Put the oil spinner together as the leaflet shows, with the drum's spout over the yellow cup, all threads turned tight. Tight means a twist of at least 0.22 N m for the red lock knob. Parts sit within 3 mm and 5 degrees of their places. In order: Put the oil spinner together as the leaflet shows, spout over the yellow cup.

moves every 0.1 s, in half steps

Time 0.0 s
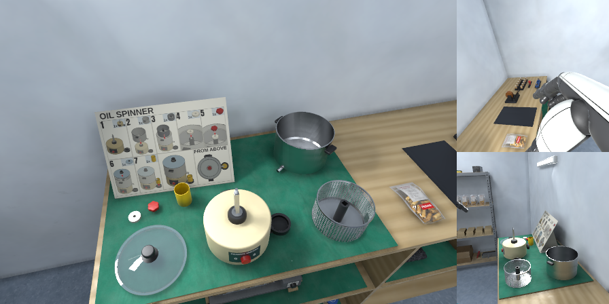C545 R609577308499570571599490511136t521485675i530648677m506649678r482650673l460647646e548538156

hold
B505500500
B516499500
B531499500
B544498500
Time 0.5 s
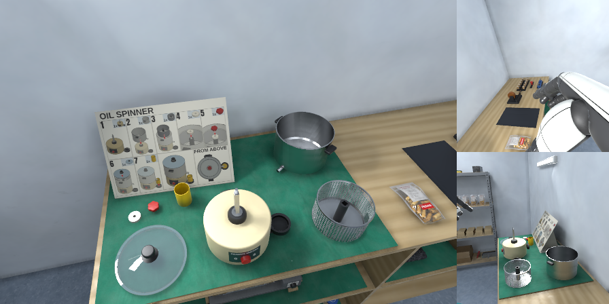C545 R609577317499570572599490511136t521484675i530648677m506649678r482650673l460647646e548538163

B552498500
B555497500
B553497500
B547498500
B536499499
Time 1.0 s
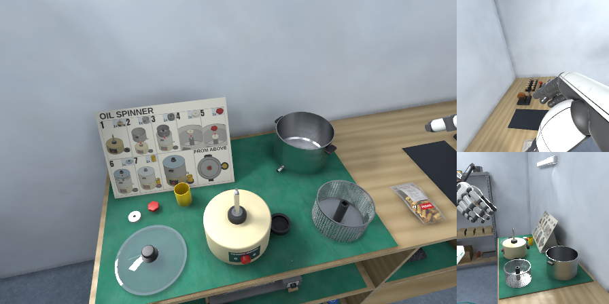C545 R609578346499570571599490511136t521484675i530648677m506649678r482650673l460647646e547538192

B521499499
hold
hold
hold
hold
